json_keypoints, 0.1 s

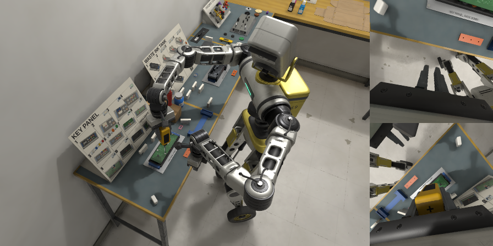R 484 66 1053, -9 18 -98, 91 41 0, 42. L 360 200 972, -1 0 -100, -59 -81 0, 15. Base. Camera 519 721 1960, -12 -61 -78, -99 16 2
{"right": {"points": [494.8, 44.0, 1170.1, 456.2, 53.1, 1052.7, 512.6, 78.3, 1052.4]}, "left": {"points": [360.5, 199.5, 1092.1, 349.6, 185.4, 972.2, 370.1, 213.9, 972.1]}, "base": [0.0, 0.0, 0.000]}

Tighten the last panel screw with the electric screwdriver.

{"right": {"points": [494.8, 43.9, 1166.1, 461.1, 55.2, 1048.6, 508.4, 76.3, 1048.5]}, "left": {"points": [360.3, 199.6, 1092.0, 349.4, 185.5, 972.0, 369.9, 213.9, 971.9]}, "base": [0.1, -0.1, 0.000]}
